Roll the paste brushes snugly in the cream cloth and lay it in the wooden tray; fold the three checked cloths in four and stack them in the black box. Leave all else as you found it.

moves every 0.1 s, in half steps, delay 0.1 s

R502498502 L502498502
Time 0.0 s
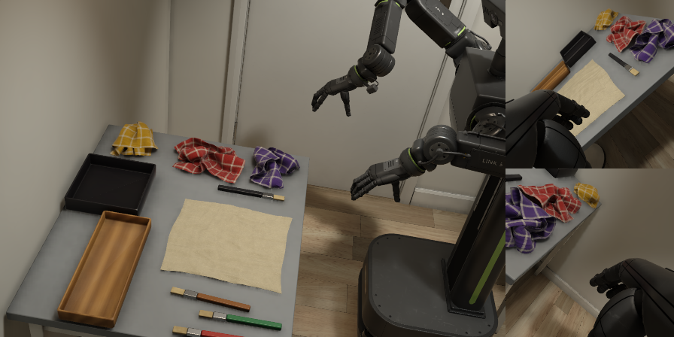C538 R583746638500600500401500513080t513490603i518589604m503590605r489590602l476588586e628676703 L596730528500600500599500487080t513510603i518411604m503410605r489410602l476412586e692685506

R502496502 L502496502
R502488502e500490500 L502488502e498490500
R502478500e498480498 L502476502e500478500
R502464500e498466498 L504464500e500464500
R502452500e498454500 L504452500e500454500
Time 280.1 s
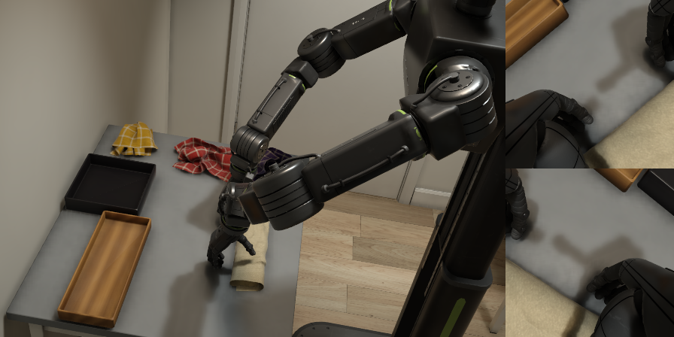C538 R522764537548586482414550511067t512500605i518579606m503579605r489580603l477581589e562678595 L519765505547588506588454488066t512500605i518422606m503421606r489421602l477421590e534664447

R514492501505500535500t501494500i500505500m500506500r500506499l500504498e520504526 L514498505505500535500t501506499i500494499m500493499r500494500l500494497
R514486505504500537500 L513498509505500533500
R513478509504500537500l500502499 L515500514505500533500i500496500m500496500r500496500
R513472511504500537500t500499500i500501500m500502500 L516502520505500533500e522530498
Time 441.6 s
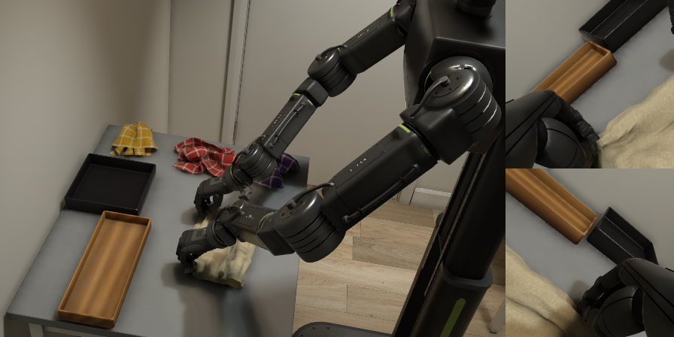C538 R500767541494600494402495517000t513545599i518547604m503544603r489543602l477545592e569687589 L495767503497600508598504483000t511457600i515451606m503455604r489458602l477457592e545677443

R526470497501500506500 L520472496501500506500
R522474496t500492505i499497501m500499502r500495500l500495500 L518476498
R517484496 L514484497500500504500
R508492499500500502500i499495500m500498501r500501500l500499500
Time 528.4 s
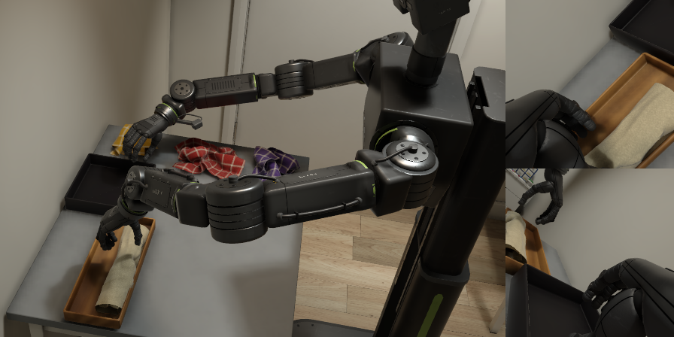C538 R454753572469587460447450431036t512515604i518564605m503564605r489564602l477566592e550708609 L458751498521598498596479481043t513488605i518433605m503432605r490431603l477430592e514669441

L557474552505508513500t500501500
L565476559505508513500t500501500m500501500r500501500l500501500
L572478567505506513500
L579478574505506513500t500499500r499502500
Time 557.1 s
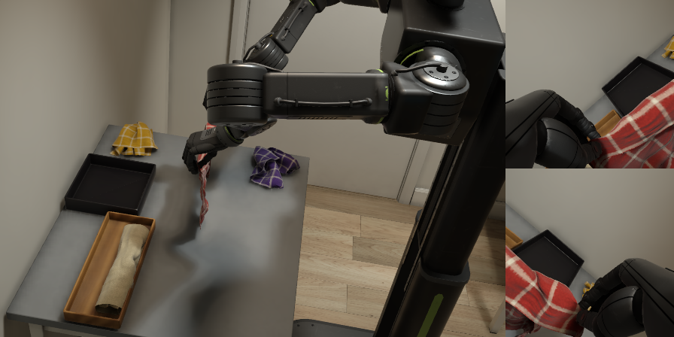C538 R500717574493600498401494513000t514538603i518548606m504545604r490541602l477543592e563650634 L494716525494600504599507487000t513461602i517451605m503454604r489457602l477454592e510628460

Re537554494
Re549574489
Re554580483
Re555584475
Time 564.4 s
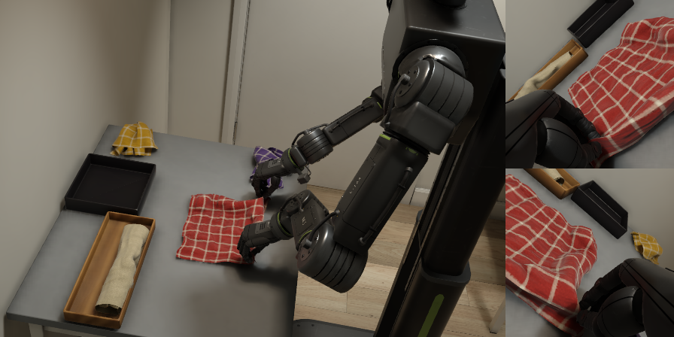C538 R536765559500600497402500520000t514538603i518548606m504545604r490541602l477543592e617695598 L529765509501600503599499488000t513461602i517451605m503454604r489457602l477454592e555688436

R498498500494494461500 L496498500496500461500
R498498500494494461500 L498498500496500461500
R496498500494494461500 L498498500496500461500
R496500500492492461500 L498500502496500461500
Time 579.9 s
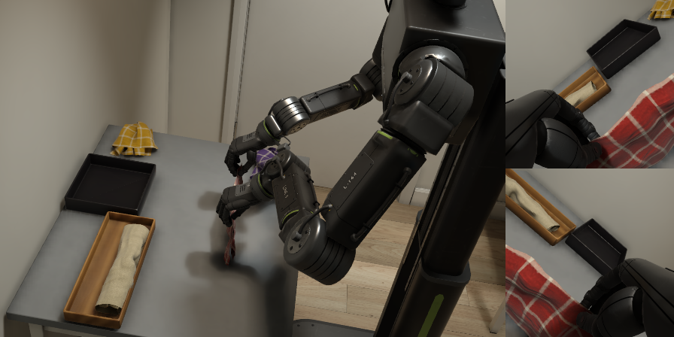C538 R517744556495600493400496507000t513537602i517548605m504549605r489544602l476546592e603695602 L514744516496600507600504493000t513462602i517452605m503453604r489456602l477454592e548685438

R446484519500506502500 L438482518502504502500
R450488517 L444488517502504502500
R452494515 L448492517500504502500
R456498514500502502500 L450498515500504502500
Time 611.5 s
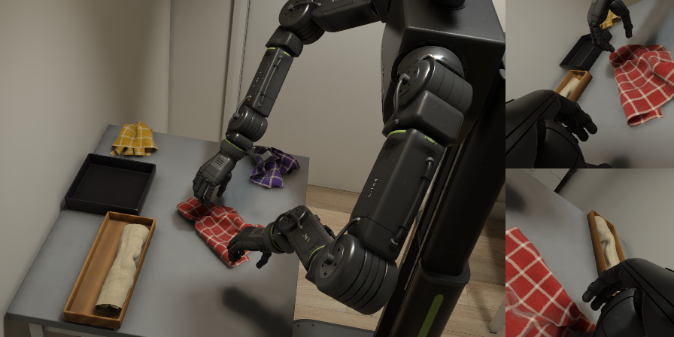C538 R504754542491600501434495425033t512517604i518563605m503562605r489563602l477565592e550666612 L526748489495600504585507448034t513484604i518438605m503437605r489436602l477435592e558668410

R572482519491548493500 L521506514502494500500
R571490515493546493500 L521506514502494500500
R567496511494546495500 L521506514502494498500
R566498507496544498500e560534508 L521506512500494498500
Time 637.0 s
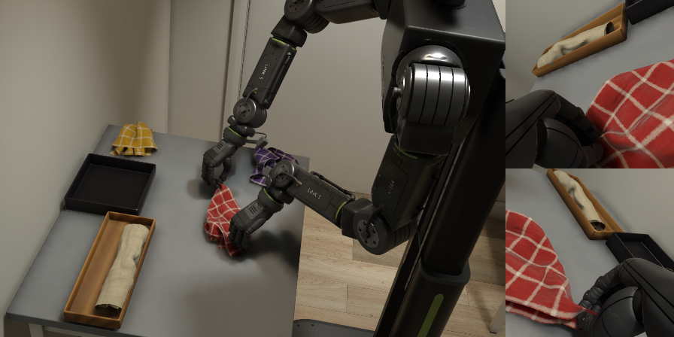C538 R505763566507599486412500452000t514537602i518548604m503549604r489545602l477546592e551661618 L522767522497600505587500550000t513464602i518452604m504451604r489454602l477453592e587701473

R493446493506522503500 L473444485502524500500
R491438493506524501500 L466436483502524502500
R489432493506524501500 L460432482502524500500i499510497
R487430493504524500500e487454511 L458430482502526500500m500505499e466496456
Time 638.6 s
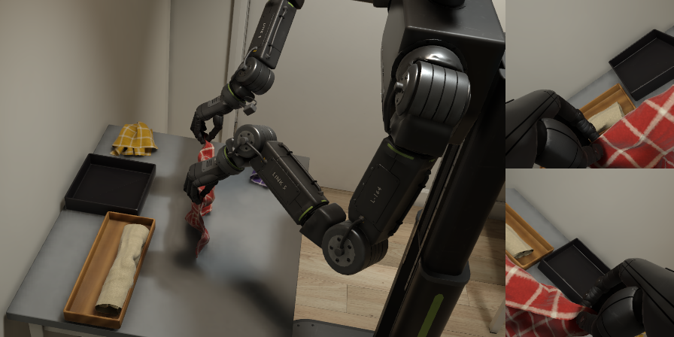C538 R496727563498600491400497498000t514537602i518548604m503549604r489545602l477546592e546640623 L496729516497600507600502502000t513464602i517452605m504452605r489456602l477455592e569699456

R480442498502522502500e485470490 L444436496500522502500e429472483
R486458499502516500500 L460452498500516502500e443476484
L478472498
R498490498
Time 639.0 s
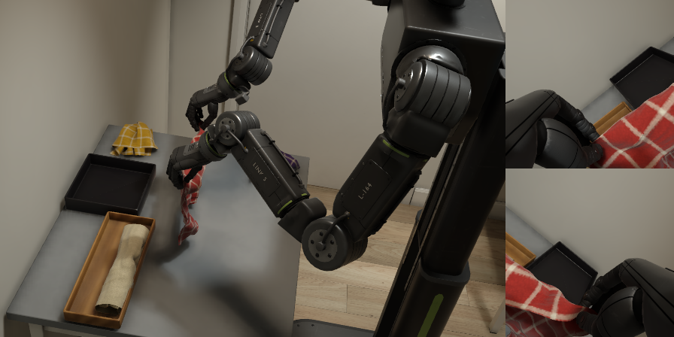C538 R492718563495600493401496511000t514537602i518548604m503549604r489545602l477546592e544636623 L487719515497600507599503490000t513464602i517452605m504452605r489456602l477455592e559695453

hold
hold
hold
hold
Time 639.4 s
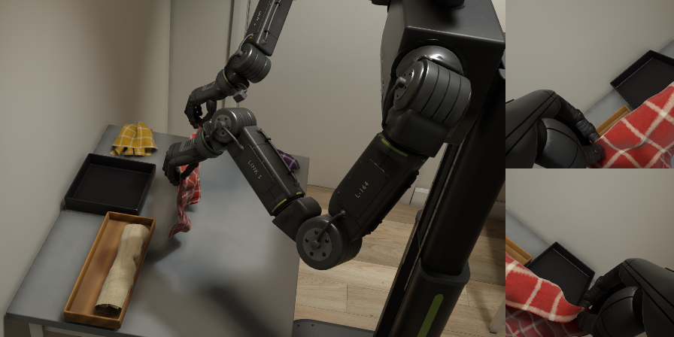C538 R491716563496600493401497513000t514537602i518548604m503549604r489545602l477546592e544635622 L485717515497600507599504487000t513464602i517452605m504452605r489456602l477455592e557694453

hold
hold
hold
hold
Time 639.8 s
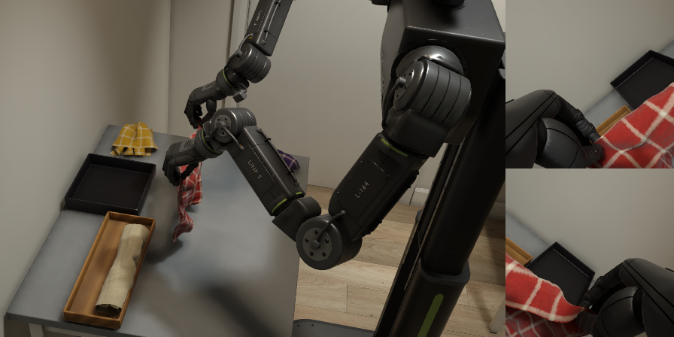C538 R491716563496600493401497513000t514537602i518548604m503549604r489545602l477546592e544635622 L485717515497600508599504487000t513464602i517452605m504452605r489456602l477455592e557694453

hold
hold
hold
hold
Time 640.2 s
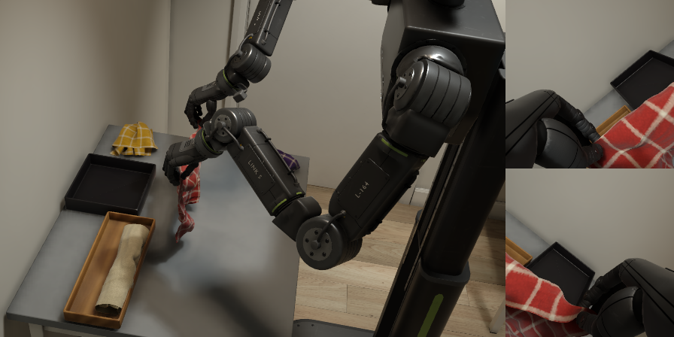C538 R491716563496600493401497513000t514537602i518548604m503549604r489545602l477546592e544635622 L485717515497600508599504487000t513464602i517452605m504452605r489456602l477455592e557694453

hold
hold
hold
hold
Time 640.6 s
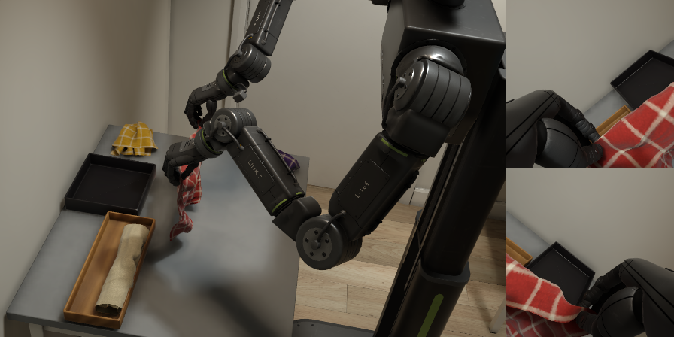C538 R491716563496600493401497513000t514537602i518548604m503549604r489545602l477546592e544635622 L485717515497600508599504487000t513464602i517452605m504452605r489456602l477455592e557694453

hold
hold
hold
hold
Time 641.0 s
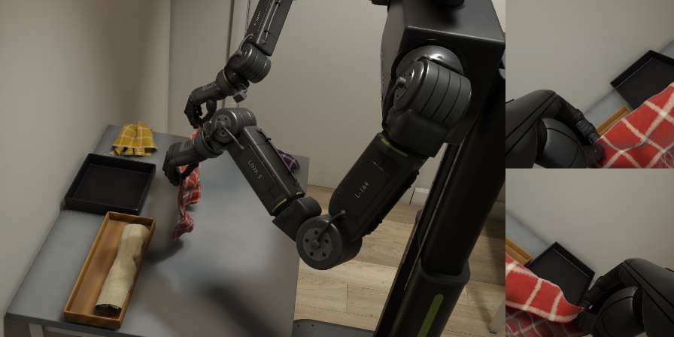C538 R491716563496600493401497513000t514537602i518548604m503549604r489545602l477546592e544635622 L485717515497600508599504487000t513464602i517452605m504452605r489456602l477455592e557694453

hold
R492496501500502502500 L484500502500502502500
R482494502502504504500 L465502505502504502500
R476494504502506504500 L455504508502506504500
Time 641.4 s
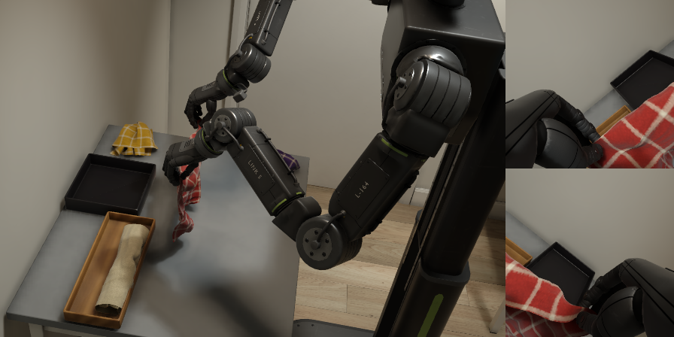C538 R491716563495600493401496513000t514537602i518548604m503549604r489545602l477546592e544635622 L485717515497600507599504487000t513464602i517452605m504452605r489456602l477455592e557694453

R476496504502506504500 L455506508502506504500
R480496500500506504500 L463510506502506504500
R488498499500506504500 L476512504502506504500
R496504500502504504500 L488518501502506504500
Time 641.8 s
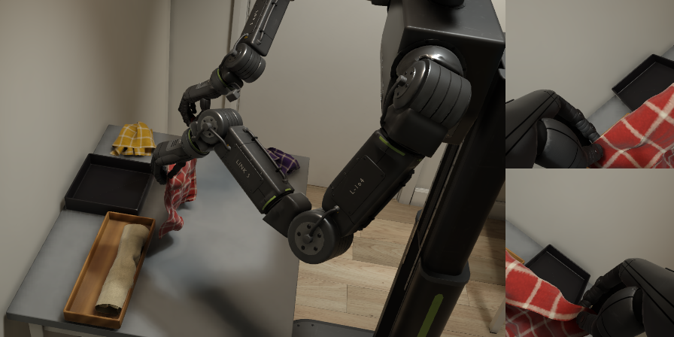C538 R487716564493600494402494516000t514537602i518548604m503549604r489545602l477546592e543635621 L477718517496600508599506484000t513463602i517452605m504452605r489456602l477455592e553693454

R502514498501502506500 L498526500499504506500
R508530499 L504536498
R512542497 L508546499502500504500
R514550497502500504500e499534488 L510550499502500504500
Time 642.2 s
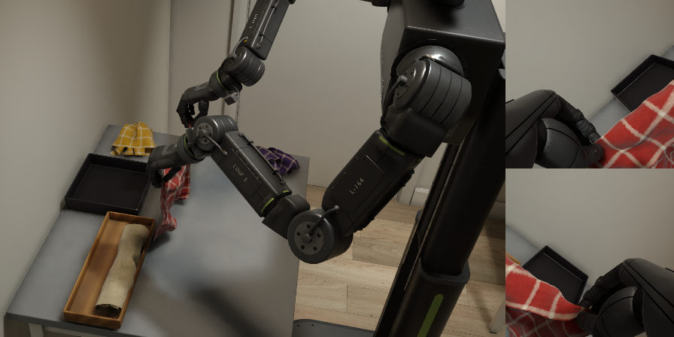C538 R486718564491599494402492518000t514537602i518548604m503549604r489545602l477546592e543637620 L476722517494599508598508482000t513463602i517452605m504452605r489456602l477455592e553693454

R516552498502500504500e499538486 L510552499501500506500
R520552496501500506500e501536488 L514548497
R524550496 L519546496
R533550495501500506500 L524542496
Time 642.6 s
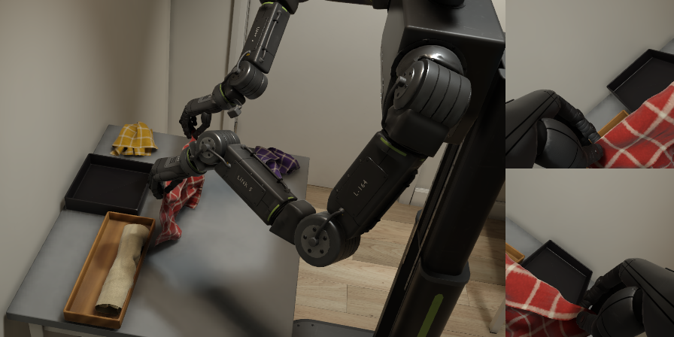C538 R488726563489599495402490518000t514537602i518548604m503549604r489545602l477546592e543643619 L477730517491599509598510482000t513463602i517452605m504452605r489456602l477455592e557694454

R537550494 L531540495500500502500
R543548492499500506500 L537538496502500504500
R547548493499500506500 L541538494
R551548493501500506500e513540491 L543538492
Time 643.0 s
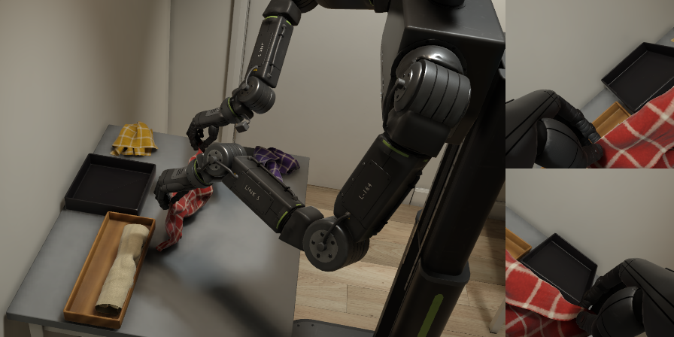C538 R493734563486599495403487518000t514537602i518548604m503549604r489545602l477546592e544649618 L481737516490599509598511482000t513463602i517452605m504452605r489456602l477455592e561696453

R553548493501500506500e513538491 L545536492500500502500
R551544493 L545534492500500502500
R549542493500500504500 L543532494
R547538493500500502500 L541530494500500498500
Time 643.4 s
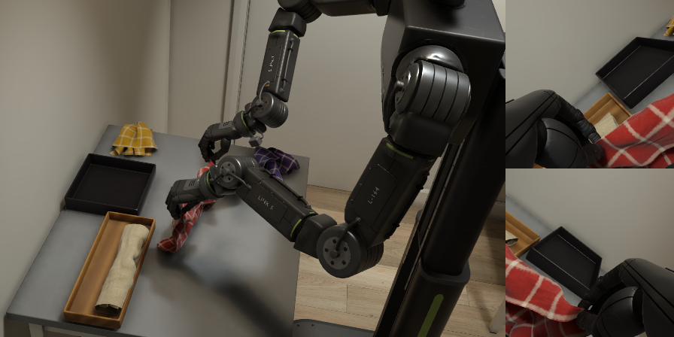C538 R501741562483598496403484518000t514537602i518548604m503549604r489545602l477546592e547656617 L487743515489599509597513482000t513463602i517452605m504452605r489456602l477455592e568698452

R545538492500500498500 L539530496499500494500
R543536492500500496500 L539528496499500490500e511502493
R541534494499500494500e524534500 L537528494497500488500
R541532494499500494500 L537526494497500488500
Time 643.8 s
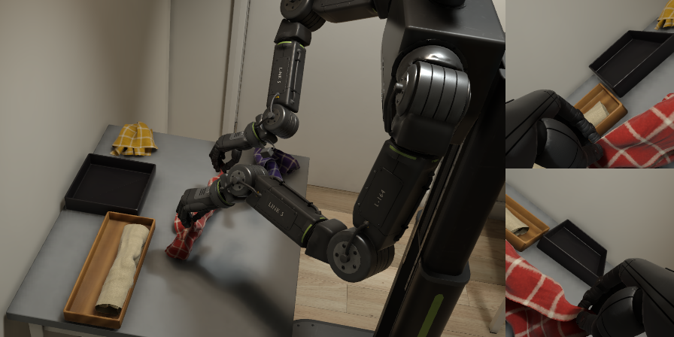C538 R508748561483598496403484518000t514537602i518548604m503549604r489545602l477546592e549661616 L494748515491599509598511482000t513463602i517452605m504452605r489456602l477455592e572698451

R543530494499500494500 L537524494497500488500
R543528494499500494500 L537522496497500488500
R543528494499500494500 L537522496497500488500
R541526494499500494500 L537522496497500488500
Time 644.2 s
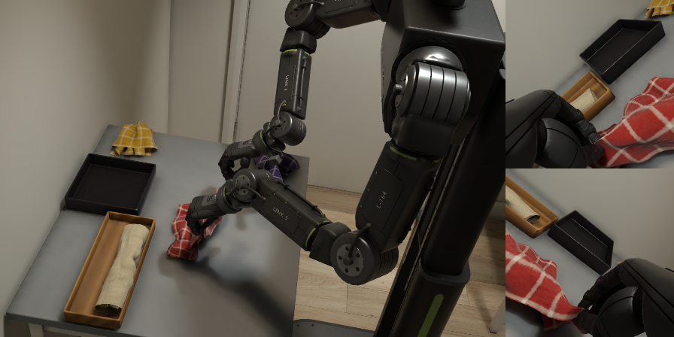C538 R513752560486599495403487518000t514537602i518548604m503549604r489545602l477546592e553666616 L499751514497600508598505482000t513463602i517452605m504452605r489456602l477455592e574699450

R541526494499500494500 L537520496497500488500
R541524494499500494500 L537518494497500488500
R539520494499500494500e507512495 L535516493497500488500
R529514495 L526512497
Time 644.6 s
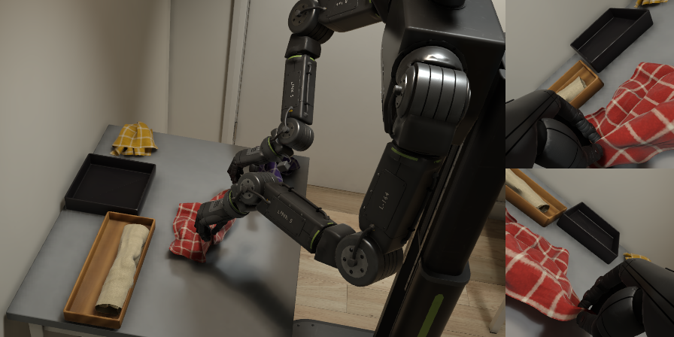C538 R520757559490599494402491518000t514537602i518548604m503549604r489545602l477546592e555669616 L505755513504600506598497482000t513463602i517452605m504452605r489456602l477455592e576699449

hold
L508502499500500498500
hold
hold
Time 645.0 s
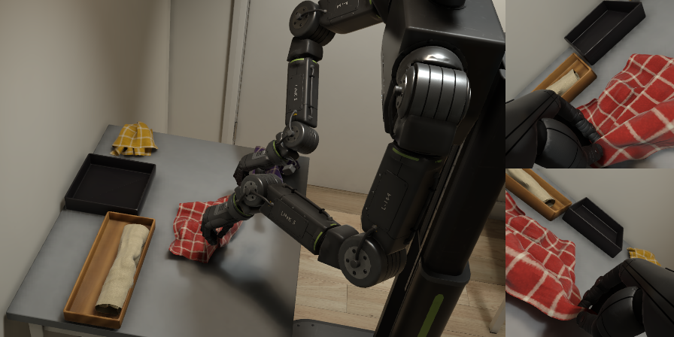C538 R524759559491599494402493518000t514537602i518548604m503549604r489545602l477546592e556670615 L508757513508600506598493482000t513463602i517452605m504452605r489456602l477455592e577699449

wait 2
R515502495500500496500 L511500493499500494500
R527506489499502492500 L521500488499502490500
R536510485499502490500 L530502483497502486500
R540512484497502488500 L534502481498502484500
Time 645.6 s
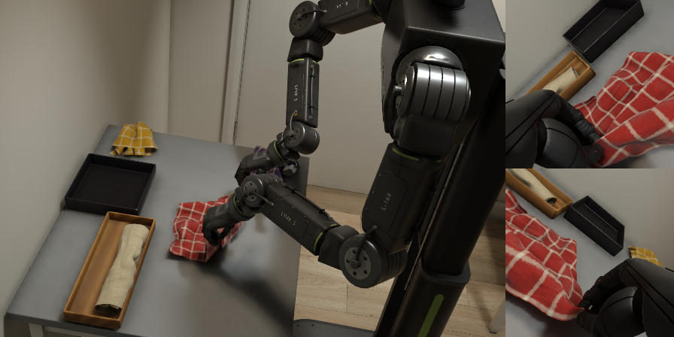C538 R525759558493600494402494518000t514537602i518548604m503549604r489545602l477546592e556670615 L510757512510599505598491482000t513463602i517452605m504452605r489456602l477455592e577699448

R538512486497502488500 L532504483498502484500
R536512485497502488500e501506492 L530506485498502484500
R533510487497502488500e499502494 L529506487498502484500
R531510489497502486500 L527506489496502483500
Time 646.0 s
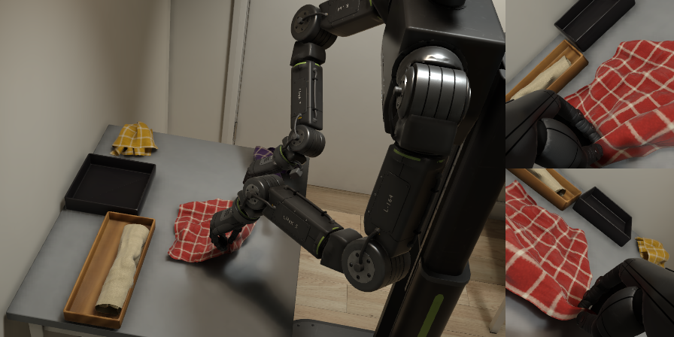C538 R531761556500600493402501520000t514537602i518548604m503549604r489545602l477546592e557672614 L515758509519598504597482481000t513463602i517452605m504452605r489456602l477455592e578698446

R531508489497500486500 L527508489496502483500
R529508491498500484500 L525510490496500483500
R527508491498500484500 L525512490498500484500
R525508492496500483500 L521512492498500484500
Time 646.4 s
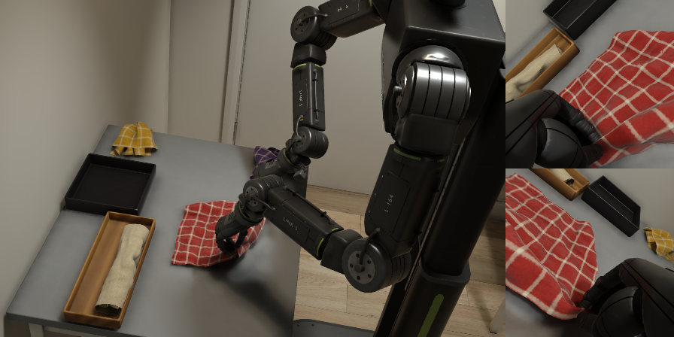C538 R536763554507599491402509520000t514537602i518548604m503549604r489545602l477546592e557672613 L519759508528596502594473480000t513463602i517452605m504452605r489456602l477455592e578698445

R519508494496500483500 L517514494497500486500
R515508495497500486500 L513514495497500486500
R508510497 L508516497497500492500
R504512498 L504516498498500498500
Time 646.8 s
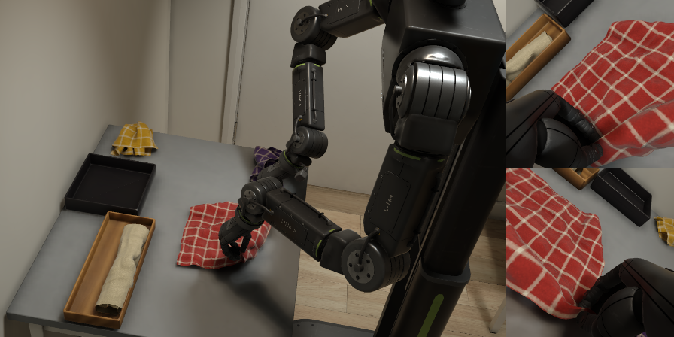C538 R540764553516598489404518520000t514537602i518548604m503549604r489545602l477546592e557672613 L522761507536593500592465481000t513463602i517452605m504452605r489456602l477455592e577698446

R502514500500500500500 L502518498500500502500
R502514500500500502500 L502520500501500506500
R502514500 L502522500501500506500
R500514500500500504500 L502524500501500506500
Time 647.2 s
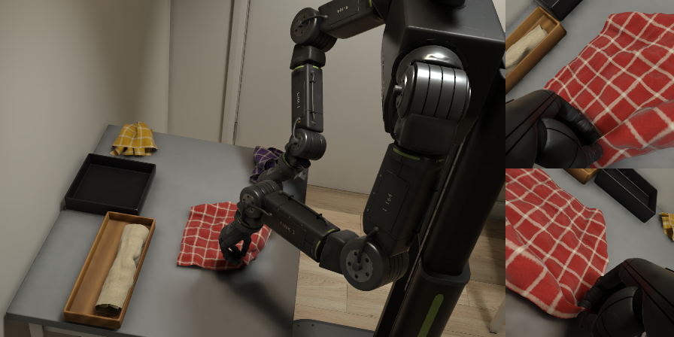C538 R540766553518598489404520520000t514537602i518548604m503549604r489545602l477546592e557673612 L522764506537593500591464481000t513463602i517452605m504452605r489456602l477455592e577698446

R498516500e497506490 L500524500501500506500
R498516500502500504500 L498524500501500506500
L498518500501500506500
hold
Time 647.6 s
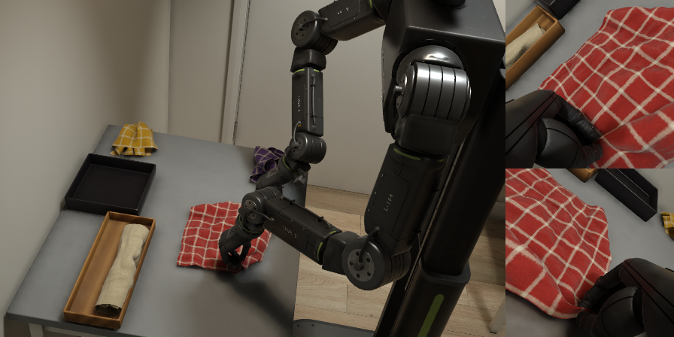C538 R540769553516598489404518520000t514537602i518548604m503549604r489545602l477546592e557674611 L522768506533594500593468481000t513463602i517452605m504452605r489456602l477455592e578698447

hold
hold
hold
hold
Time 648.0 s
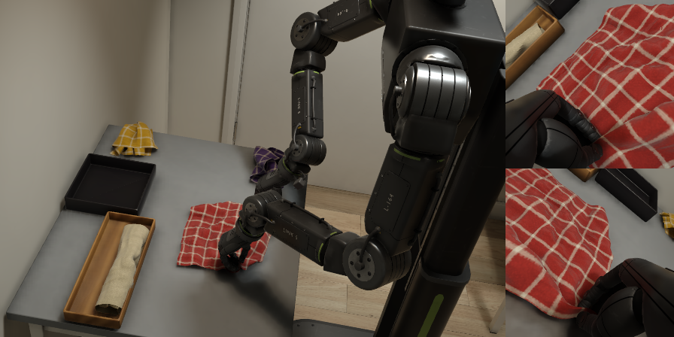C538 R539770553515598490403517520000t514537602i518548604m503549604r489545602l477546592e557675610 L522769506531595501593469481000t513463602i517452605m504452605r489456602l477455592e578698447

R502500500t501513495 L504498498500500502500t502485494
R504500500500500502500t501512495m501496499 L504498498502500504500t501490496i500508497m500503499r500499500l499499500
Rt500508497i499494498m500497499r500501500l500502500 L506498499501500506500t500501500i501502499m500501500r500496500l499496500
R506500499t499497500i500500499m500501500r500505500l500505500 L506500499501500506500t500508502i501498500m500498500r500493500l500496500
R504500498500500502500t499490502i500504500m500503500r500507500l500506500 L506500499501500508500t500511502i501496500m500496500r500492500l499493500
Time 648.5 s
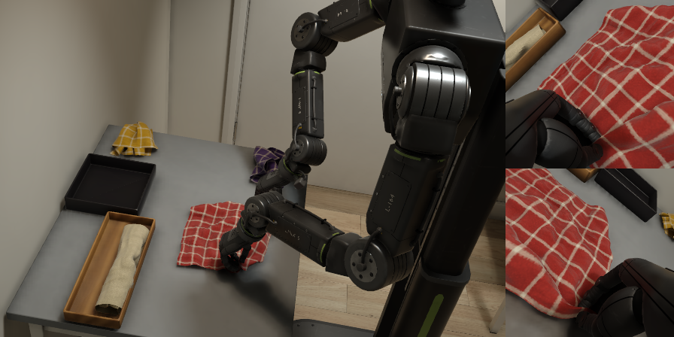C538 R540770553514598490403516520000t514537602i518548605m503549605r489545602l477547592e557675611 L522769506529596501594471481000t513464603i517452605m503451605r489454602l477452592e579698447

R504498498t499489503i500504501m500503501r500506500l500505500 L504500498501500508500m500497500r500496500l500495500
R502498498502500504500t499489502i500506501m500504501r500506500l500506500 L504498500501500508500t500507500i500495500m500496500r500495500l500494500
Rt500494501 L504498500501500508500t500503500i500498500m500498500r500498500e505498492
Rt500495500i500504500m500504500r500505500l500505500 L504498500501500508500t500504500i500496500m500495500r500495500l500495500
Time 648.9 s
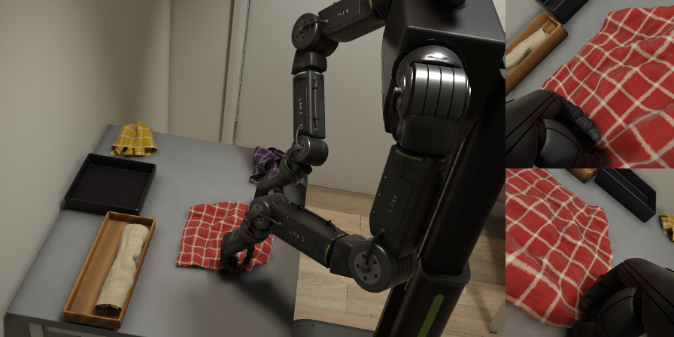C538 R540770553513599490403515520015t512525605i518553605m503553605r489553602l477554592e558675611 L522769506525597502595475481015t513475604i518447605m503447605r489447602l477445592e581698446

R502498500500500502500t500499500i500501500m500502500r500502500l500502500 L502498500503500508500m500497500
R502494500500500504500t500496500i500504500m500504500r500504500l500505500 L502494498503500508500t500504500i500495500m500495500r500495500l500495500
R502490500501500506500t500498500i500502500m500502500r500502500l500502500 L502490498503500510500i500497500m500498500r500498500l500498500
R500482500501500506500t500495500i500505500m500505500r500505500l500505500 L502480498503500512500t500504500i500496500m500496500r500496500l500496500
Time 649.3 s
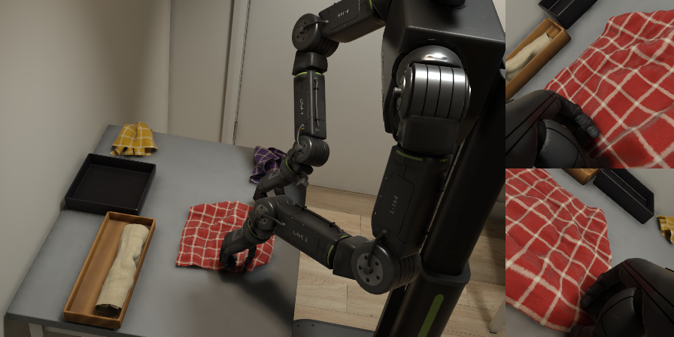C538 R540770553512599490403513520023t512522605i518557605m503557605r489558602l477559592e558675611 L522769506521598503596480480024t513479604i518442605m503442605r489442602l477440592e582698445

R498474500501500506500t500498500i500502500m500502500r500501500l500502500 L502474498503500512500r500498500l500498500
R496470500501500506500t500495500i500505500m500505500r500504500l500505500 L500470500503500512500t500505500i500496500m500495500r500495500l500495500
R492468499501500506500t500498500i500502500m500501500r500501500l500502500 L498468500503500512500t500503500i500498500m500498500r500498500l500497500
R484470498501498508500t500496500i500504500m500503500r500504500l500503500 L494470501503498512500t500503500i500497500m500497500r500497500l500497500
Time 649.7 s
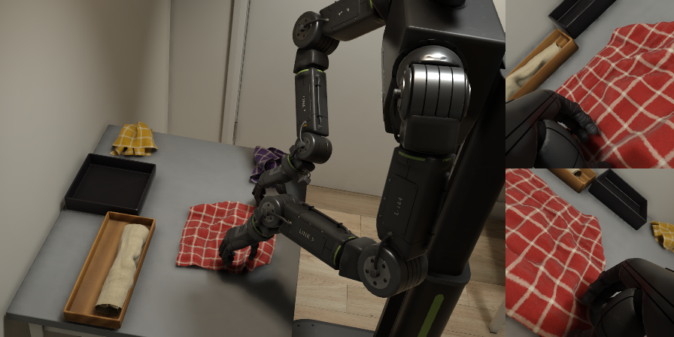C538 R539766553509599491403510520029t512518605i518560605m503561605r489561602l476563592e558675612 L522766506515599504597486480031t513482604i518439605m503439605r489439602l477437592e585698443

R472472497501498508500t500498500i500501500r500502500e486486503 L488472503503496512500t500503500m500498500r500498500l500498500
R452474493503496510500t500497500i500502500m500503500r500503500l500503500e477484494 L479476506503496512500i500498500m500498500r500498500
R433476489503496510500e469482487 L471478509503496512500t500502500i500498500m500498500r500498500l500498500
R415476484503496510500t500498500i500502500m500502500r500502500e466482483 L463480512501496514500
